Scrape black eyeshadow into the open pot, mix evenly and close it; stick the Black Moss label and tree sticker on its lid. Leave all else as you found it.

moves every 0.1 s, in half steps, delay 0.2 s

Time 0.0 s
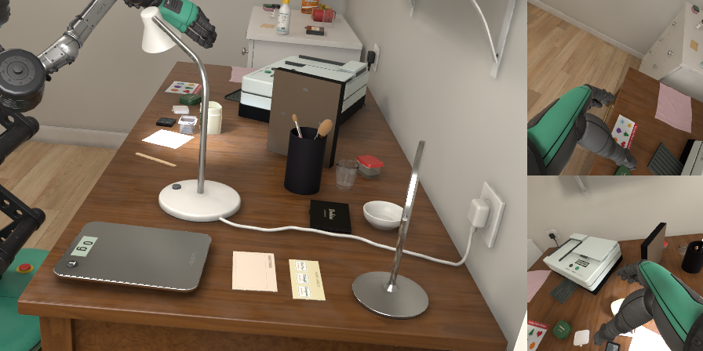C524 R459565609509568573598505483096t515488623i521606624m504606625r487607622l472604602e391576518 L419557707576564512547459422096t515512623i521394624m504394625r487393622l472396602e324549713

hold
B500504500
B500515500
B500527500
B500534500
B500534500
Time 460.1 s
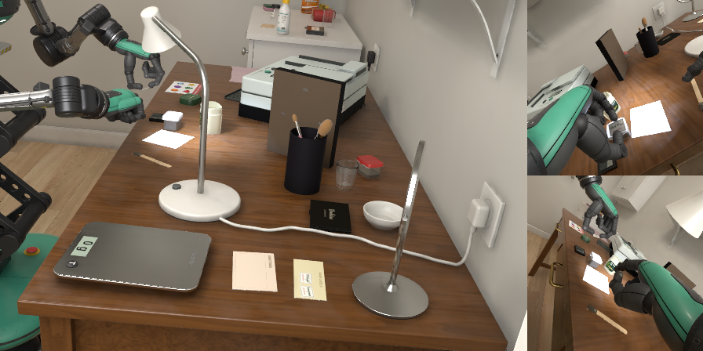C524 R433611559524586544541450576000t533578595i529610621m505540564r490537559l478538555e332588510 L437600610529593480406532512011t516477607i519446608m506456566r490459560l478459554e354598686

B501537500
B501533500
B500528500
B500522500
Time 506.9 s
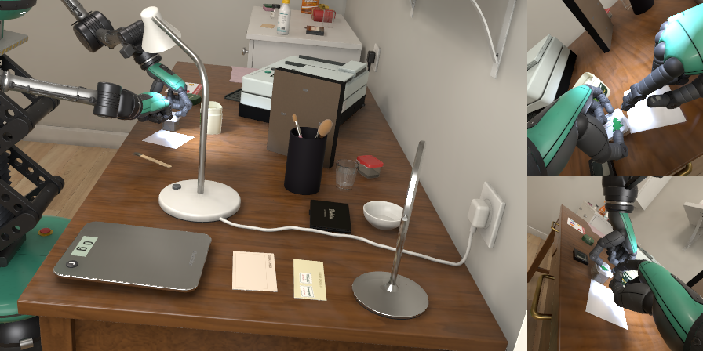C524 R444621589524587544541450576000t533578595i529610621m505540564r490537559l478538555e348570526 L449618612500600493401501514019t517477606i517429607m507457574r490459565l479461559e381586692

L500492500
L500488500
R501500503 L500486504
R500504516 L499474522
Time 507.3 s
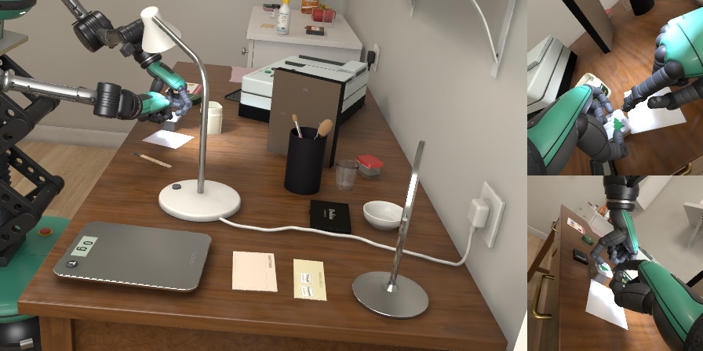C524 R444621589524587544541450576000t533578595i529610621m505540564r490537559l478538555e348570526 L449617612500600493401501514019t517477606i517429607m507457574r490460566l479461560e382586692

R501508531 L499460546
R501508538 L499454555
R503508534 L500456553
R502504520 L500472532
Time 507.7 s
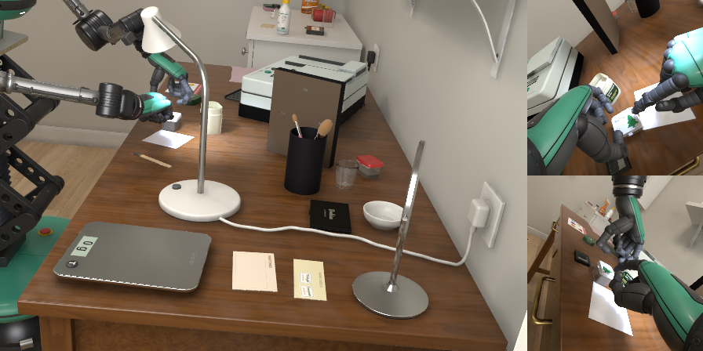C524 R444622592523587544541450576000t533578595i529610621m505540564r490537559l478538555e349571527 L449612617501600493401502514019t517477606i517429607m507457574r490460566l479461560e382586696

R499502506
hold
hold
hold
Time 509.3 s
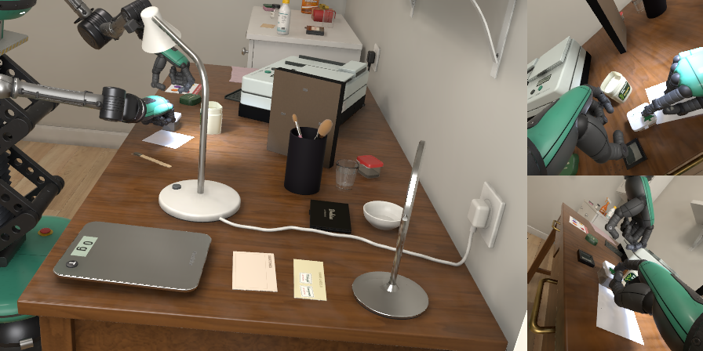C524 R444626598523587544541450576000t533578595i529610621m505540564r490537559l478538555e350574530 L449606624500600493401501514019t517477606i517429607m507457574r490460566l479461560e382586701

R500510500
Ri500495502
hold
R499506502
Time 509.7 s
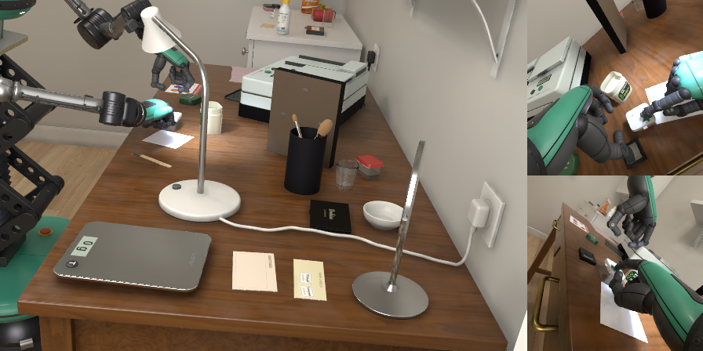C524 R444628598524586545540449576000t533578595i529614619m505540564r490537559l478538555e350576531 L449606624500600493401501514019t517477606i517429607m507457574r490460566l479461560e382586701

Ri499493503
Ri499492503
hold
Ri499491504
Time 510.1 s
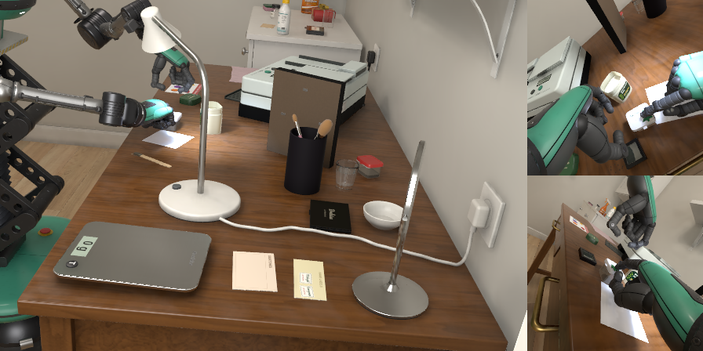C524 R444628598524586545540449576000t533578595i529614620m505540564r490537559l478538555e350576531 L449606624500600493401501514019t517477606i517429607m507457574r490460566l479461560e382586701

Ri499490504
Ri499489504
hold
hold
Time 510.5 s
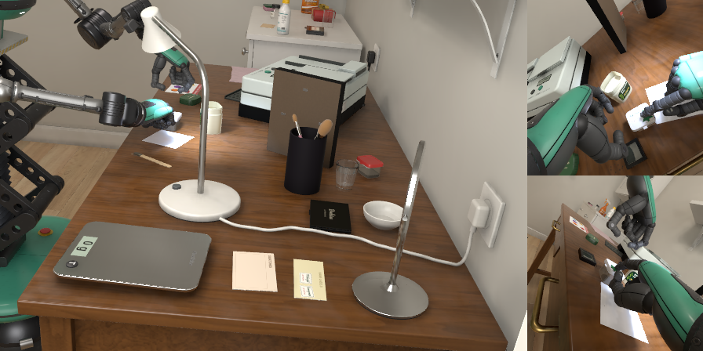C524 R444627598524586545540449576000t533578595i529613620m505540564r490537559l478538555e350576531 L449606624500600493401501514019t517477606i517429607m507457574r490460566l479461560e382586701

Ri500489504
Ri500488504
hold
Ri499487504
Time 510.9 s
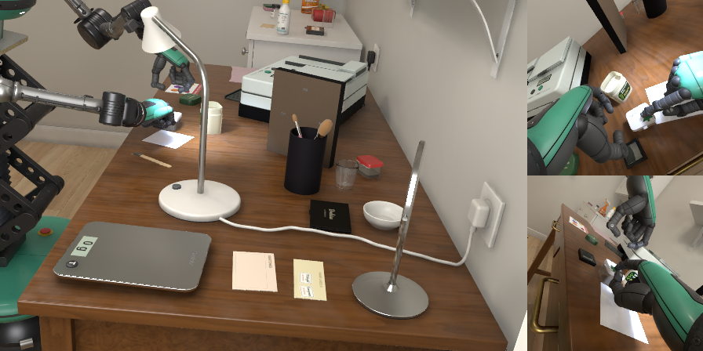C524 R444627598524586546540448576000t533578595i529612620m505540564r490537559l478538555e350576531 L449606624500600493401501514019t517477606i517429607m507457574r490460566l479461560e382586701

hold
Ri499487504
Ri499487504
hold
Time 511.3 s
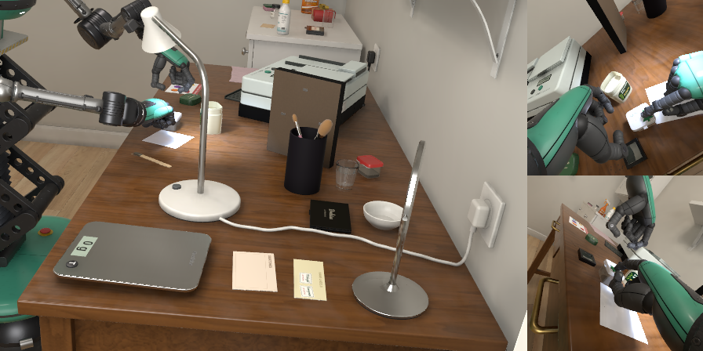C524 R444627598524586546540448575000t533578595i529611621m505540564r490537559l478538555e350576531 L449606624500600493401501514019t517477606i517429607m507457574r490460566l479461560e382586701

Ri498486504
hold
hold
Ri499486504
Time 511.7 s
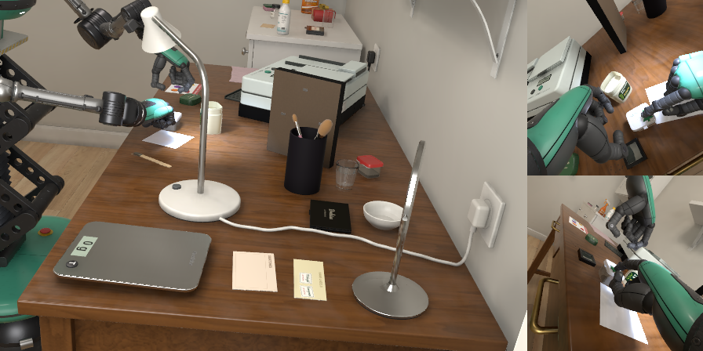C524 R444627598524586546540448575000t533578595i529611621m505540564r490537559l478538555e350576531 L449606624500600493401501514019t517477606i517429607m507457574r490460566l479461560e382586701

hold
hold
hold
Ri499486504
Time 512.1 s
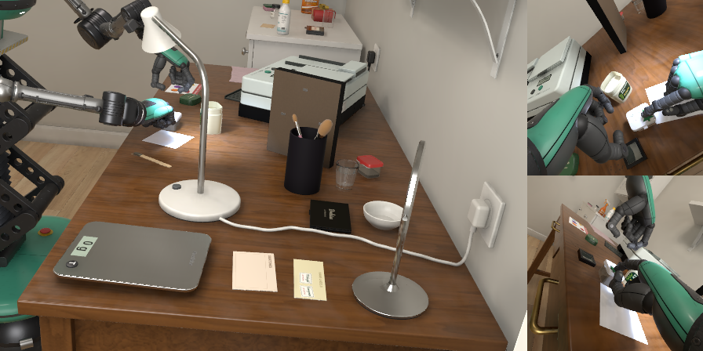C524 R444627598524586546540448575000t533578595i529611621m505540564r490537559l478538555e350576531 L449606624500600493401501514019t517477606i517429607m507457574r490460566l479461560e382586701

hold
hold
Ri498485504
hold
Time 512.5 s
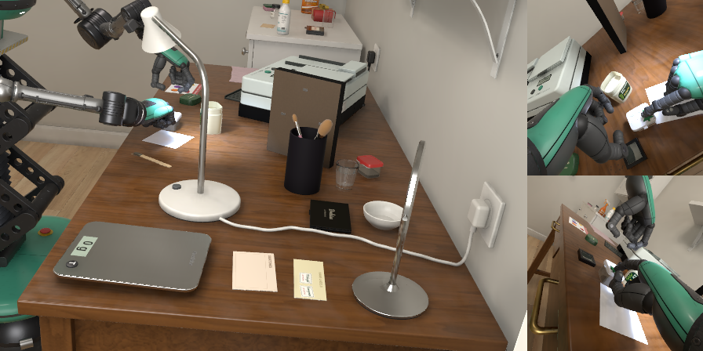C524 R444627598524586546540448575000t533578595i529610621m505540564r490537559l478538555e350576531 L449606624500600493401501514019t517477606i517429607m507457574r490460566l479461560e382586701

hold
hold
hold
Ri499486504
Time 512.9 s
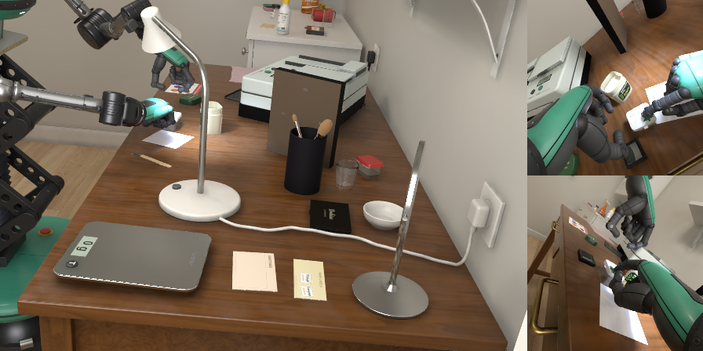C524 R444627598524585546540448575000t533578595i529610621m505540564r490537559l478538555e350576531 L449606624500600493401501514019t517477606i517429607m507457574r490460566l479461560e382586701

hold
hold
hold
hold
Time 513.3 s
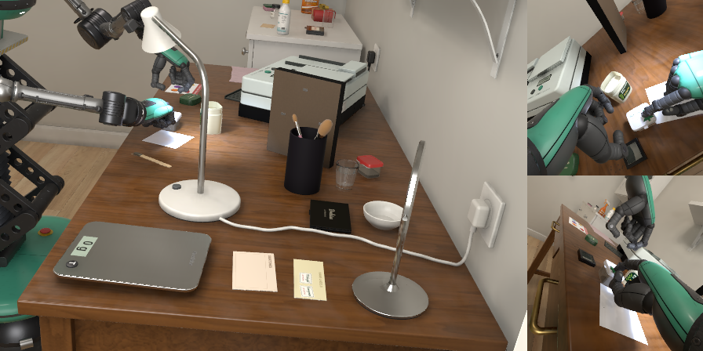C524 R444627598524585546540448575000t533578595i529610621m505540564r490537559l478538555e350576531 L449606624500600493401501514019t517477606i517429607m507457574r490460566l479461560e382586701

hold
hold
hold
hold
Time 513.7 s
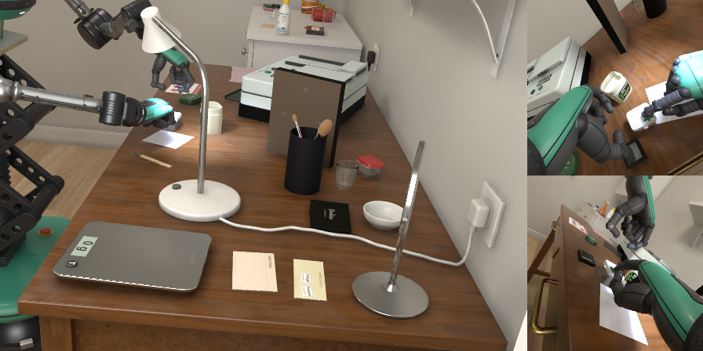C524 R444627598524585546540448575000t533578595i529610621m505540564r490537559l478538555e350576531 L449606624500600493401501514019t517477606i517429607m507457574r490460566l479461560e382586701

R501506498 L479480525t500501500i500499500
R501500498 L454460548t499507500i499493500
R500494500i498487504 L440464560496496491500t498512507i498488507
R499490497 L435476564492492482500t498514513i498484515e448520583
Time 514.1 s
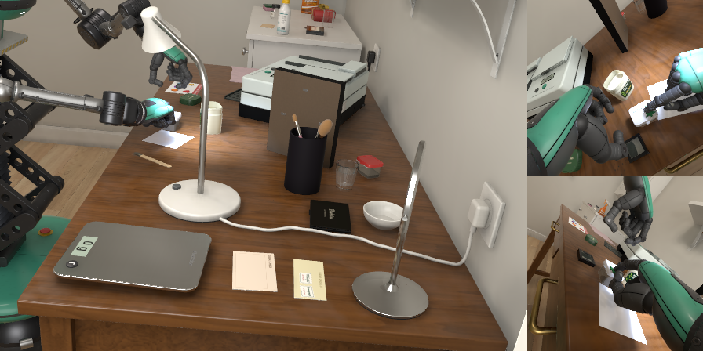C524 R445627598524586546540448575000t533578595i529609622m505540564r490537559l478538555e350576531 L446603628501600493401502514020t517477606i517428607m507457574r490460566l479461560e381586703

R494484490 L429486568491490476500t499515516i499484516
R489476480i499492502e491470476 L426490568490490473500t502511510
R485470478 L426492568490492473500t502507505i501496503
R485468478i501506499 L428492565491492476500
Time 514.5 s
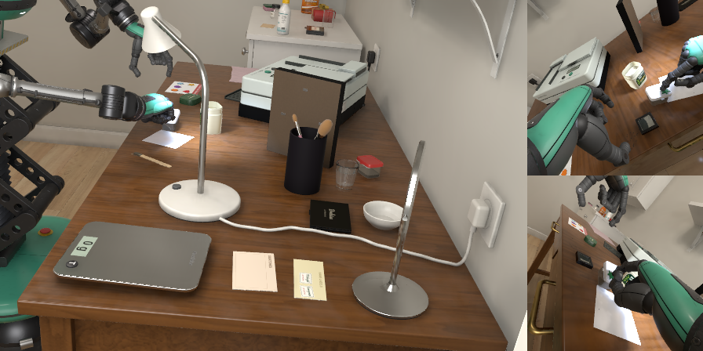C524 R444623596524586545541449576000t533578595i527598625m505540564r490537559l478538555e350574529 L432598641516598487402517508048t515495622i514407624m507457574r490460566l479461560e371590719

R489482487i501510498 L446494545493494484500t498502501
R498494496i501509497 L476496518497496494500t498501500
Ri501507497
Ri501505498 L503502499500500500500
